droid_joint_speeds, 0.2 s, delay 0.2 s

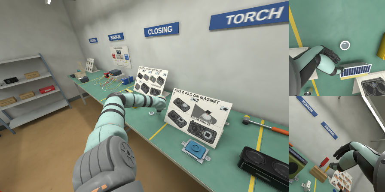R joints -42 77 33 117 39 19 31, 426 -447 251, 78 25 -57, 55 17 82, 21, tips 13 23 104, 17 56 105, 4 57 105. L joints 32 87 -49 80 69 -62 -78, 454 691 65, 44 85 -28, 13 25 96, 21, tips 12 -23 104, 17 -56 105, 3 -56 105. Torso joints 238. Base. Head 64 27. Camera 103 83 588, 33 80 -50, 89 -44 -12

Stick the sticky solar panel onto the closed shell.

[0.00, 0.00, 0.00, 0.00, 0.00, 0.00, 0.00, 0.74, 0.000, 0.000, 0.000, 0.000, 0.000, 0.000, 0.000, 0.000, 0.000, 0.05, -0.14, -0.02, -0.21, -0.02, 0.14, -0.26, 0.74, 0.000, 0.000, 0.000, 0.000, 0.000, 0.000, 0.000, 0.000, 0.000, 0.000, 0.000, 0.000, 0.00, 0.00, 0.00]
